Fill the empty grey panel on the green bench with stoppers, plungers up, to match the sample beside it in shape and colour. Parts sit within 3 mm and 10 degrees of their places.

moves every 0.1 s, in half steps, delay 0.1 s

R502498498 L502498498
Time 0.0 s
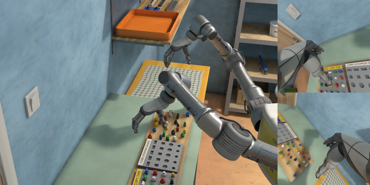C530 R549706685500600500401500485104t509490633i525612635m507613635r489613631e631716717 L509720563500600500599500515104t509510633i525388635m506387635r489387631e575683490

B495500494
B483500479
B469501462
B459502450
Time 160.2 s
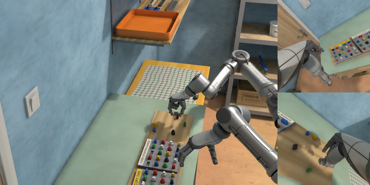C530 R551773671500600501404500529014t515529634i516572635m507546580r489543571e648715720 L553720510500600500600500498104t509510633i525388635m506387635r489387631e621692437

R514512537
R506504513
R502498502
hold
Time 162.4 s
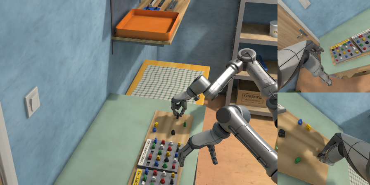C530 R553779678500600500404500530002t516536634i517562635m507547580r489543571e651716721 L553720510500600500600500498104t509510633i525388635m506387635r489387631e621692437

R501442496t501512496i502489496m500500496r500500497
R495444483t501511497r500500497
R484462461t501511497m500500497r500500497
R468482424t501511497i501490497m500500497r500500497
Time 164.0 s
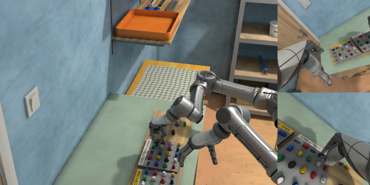C530 R518770597501600501403501526001t516537634i517561635m507548568r489546560e583728670 L553720510500600500600500498104t509510633i525388635m506387635r489387631e621692437

R450506382t501511497
R462504411t501511497
R477506445497498504500t501511497
R491518480t501511497
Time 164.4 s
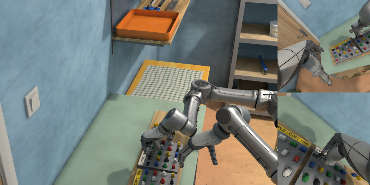C530 R510771578501600501403501525001t516537634i517561635m507548568r489546560e576729653 L552720510500600500600500498104t509510633i525388635m506387635r489387631e621692437

R498532500t501511497e498520498
R501526504t501511497e500514502
Rt501511496e500504498 Le498500500
R502502502t501511496
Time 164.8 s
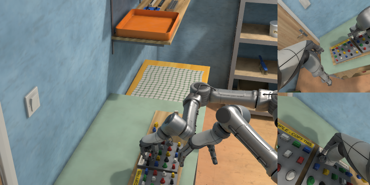C530 R509776577500600500403500524001t516537634i517561635m507548568r489546560e576732650 L553720510500600500600500498104t509510633i525388635m506387635r489387631e621691437

Rt500511496i502489496
Rt500510497
Rt500511497
Rt500511497
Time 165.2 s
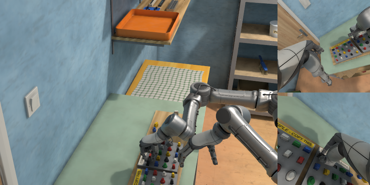C530 R509776577500600500403500524001t516537634i518560635m507548568r489546560e576732650 L553720510500600500600500498104t509510633i525388635m506387635r489387631e621691437

R503498507t500511497
Rt500511497
Rt500511497
Rt500511496
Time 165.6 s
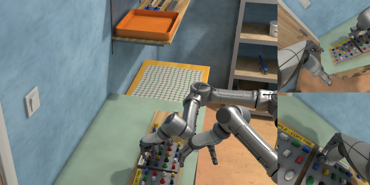C530 R509776577500600500403500524001t516537634i518560635m507548568r489546560e576732651 L553720510500600500600500498104t509510633i525388635m506387635r489387631e621691437

Rt500511496
R500498502499500496500t500511496
R496502501492504487500t500511497
R493506503487506480500t500511497
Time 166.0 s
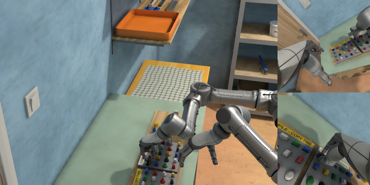C530 R508777577504600498403505525001t516537634i518560635m507548568r489546560e576732650 L553720510500600500600500498104t509510633i525388635m506387635r489387631e621691437

R497508504490504486500t500511497
R502508502t500511497
R502508502t500511497
R502508502t500511497
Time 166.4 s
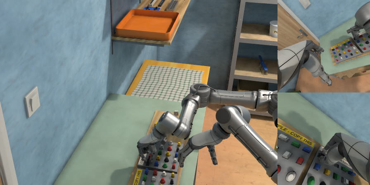C530 R508779577510599494404512526001t516537634i518560635m507548568r489546560e576733650 L553720510500600500600500498104t509510633i525388635m506387635r489387631e621691437

Rt500511496
Rt500511497i501490497
Rt500511497
Rt501511497
R502502502t500506498i501495498
Rt500501500i500499500
R502504502t500499500i500501500
Ri500501500
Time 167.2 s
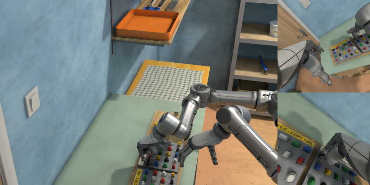C530 R508779577510599494404511526003t516535634i517561636m507548568r489546560e576734650 L553720510500600500600500498104t509510633i525388635m506387635r489387631e621691437

Ri500501500
Rt500500499i500502500
Rt499496499i499506500
R504498503t499492500i499513500m500499505r500498505
R504486503t499492500i498515500m500499504
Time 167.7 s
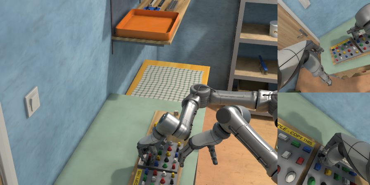C530 R508780577510599494404511526009t515531634i517564635m507548569r489546561e576734650 L553720510500600500600500498104t509510633i525388635m506387635r489387631e621691437

R502464502t499497500i498515500m500499508r500499506
R505450509500504500500t500501500i499504500m500500505r500499506
R514454529502510500500i500498500m500501504r500499506
R525470557502520500500i500495500m500500502e510482536
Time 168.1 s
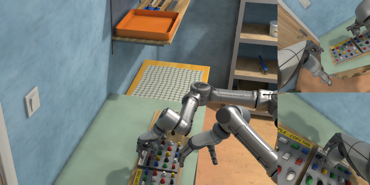C530 R509772580510599494405511530017t515528634i516576635m507547576r489543569e576730652 L553720510500600500600500498104t509510633i525388635m506387635r489387631e621691437

R538484589502530500500m499500502e519488560
R547494611504538501500i500498500m499500502e528494578
R551498620504542501500m500500502e533498582
R551500620504542499500m500500502e539474581
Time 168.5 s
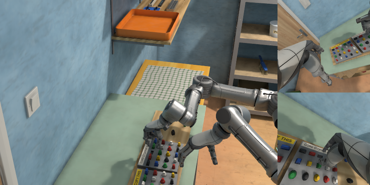C530 R517770600506600493416509553015t515529634i516573635m507547578r489543571e582728667 L553720510500600500600500498104t509510633i525388635m506387635r489387631e621692437

R551498620504542499500m500500502e545442574
R553498620506542499500e549444571
R551498620506542499500e552448565
R551498622504542499500e555454562
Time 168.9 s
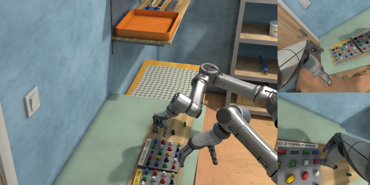C530 R528770625504600494435507576015t515529634i516573635m507547580r489543571e592717683 L553720510500600500600500498104t509510633i525388635m506387635r489387631e621692437

R551498622504542499500e559452558
R551500620506542499500e558466554
R551500620506542499500
R553502620504542499500
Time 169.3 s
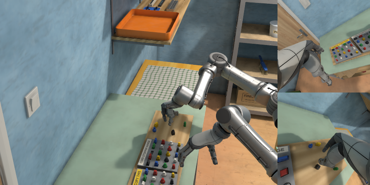C530 R538770650502600496460504592015t515529634i516573635m507547580r489543571e605710696 L553720510500600500600500498104t509510633i525388635m506387635r489387631e621692437

R551504620504542501500
R552510618506542501500
R551518620506544499500
R546522605504538499500e549502532
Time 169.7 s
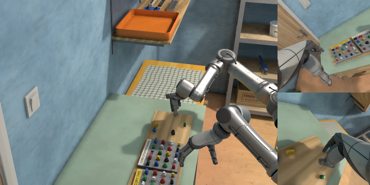C530 R548772675500600499490501599015t515529634i516573635m507547580r489543571e619711707 L553720510500600500600500498104t509510633i525388635m506387635r489387631e621692437

R533518572504526501500
R518510537504514501500
R508504515
hold
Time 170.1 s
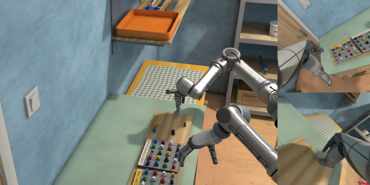C530 R552775685500600500502500600015t515529634i516573635m507547580r489543571e624711710 L553720510500600500600500498104t509510633i525388635m506387635r489387631e621692437

hold
hold
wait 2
R501498494
hold
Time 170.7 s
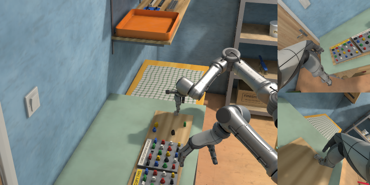C530 R552775685500600501502499600015t515529634i516573635m507547580r489543571e624711710 L553720510500600500600500498104t509510633i525388635m506387635r489387631e621692437

hold
hold
R498522502t500502500i500498500
R495540503t500504500i500496500
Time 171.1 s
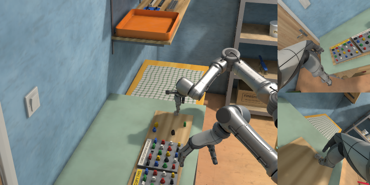C530 R552776685500600501502499600014t515529634i516573635m507547580r489543571e623712710 L553720510500600500600500498104t509510633i525388635m506387635r489387631e621692437

R496534501
Rt500504500i500496500
Rt500503500i500496500
Rt500503500i500496500
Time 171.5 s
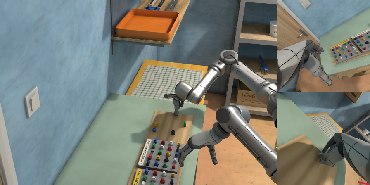C530 R551781685500600501502499600007t516534634i516568635m507547580r489543571e622714710 L553720510500600500600500498104t509510633i525388635m506387635r489387631e621692437

R502498500t501503500i501496500
R502498500t501503500i501496500
R502490500t500503500i500496500
R502478500t500503500i500496500
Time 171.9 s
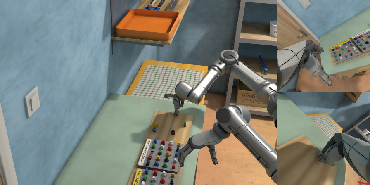C530 R551780685500600501502499600002t516537634i517564636m507547580r489543571e622713710 L553720510500600500600500498104t509510633i525388635m506387635r489387631e621692437

R502458500t500499500i500499500
R501442496500498500500t500504498i501496498m500500499
R495446481500492500500t501509497i502492497m500500497r500500497
R486462461500484500500t501512496i502490496
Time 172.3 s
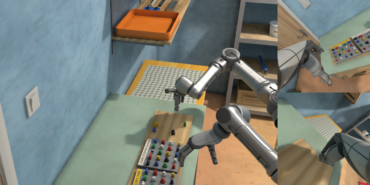C530 R551771684500600501500499600001t516538634i518562635m507547579r489543570e623710709 L553720510500600500600500498104t509510633i525388635m506387635r489387631e621692437

R468480424500466500500t501511497i501491497m500500497r500500497e460490473
R455494391500452500500t501510497m500500497r500500497
R448498374500446500500t501510497m500500497r500500497
R448500374500446500500t500509497m500500497r500500497
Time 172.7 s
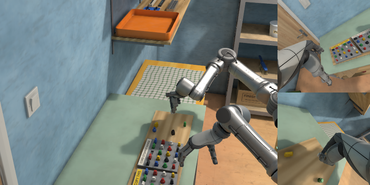C530 R542769664500600501470499595000t517538634i517562635m507547575r489543566e613709702 L553720510500600500600500498104t509510633i525388635m506387635r489387631e621691437

R448500374498444500500t500509497m500500497r500501497
R450500374498444500500t500509497m500500497r500501497e440504446
R450500372498444502500t500509497m500500497r500501497e441502440
R448500372498444502500t500510497m500500497r500501498
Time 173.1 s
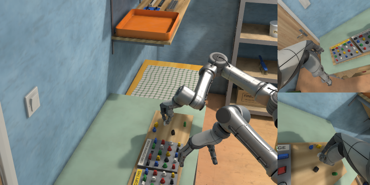C530 R531769638501600501435500576000t517538633i517562635m507548572r489544562e600710690 L553720510500600500600500498104t509510633i525388635m506387635r489387631e621692437

R448502374498444502500t500510497m500500497r500501498
R447504376498444502500t500509497m500501497r500501499
R448506374498444502500t500509497r500502499e452518435
R451506380497446504500t500509497e458516436
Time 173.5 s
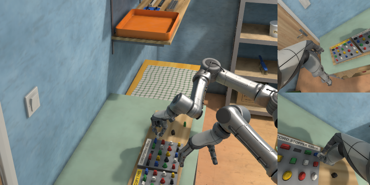C530 R521770615502600501413501549000t517538633i517562635m507548568r489546561e591713680 L553720510500600500600500498104t509510633i525388635m506387635r489387631e621692437

R464506409497458504500t500510497e470514450
R477508444497474504500t500510497e481514468
R490520476498488502500t500509497
R497532493t500509497
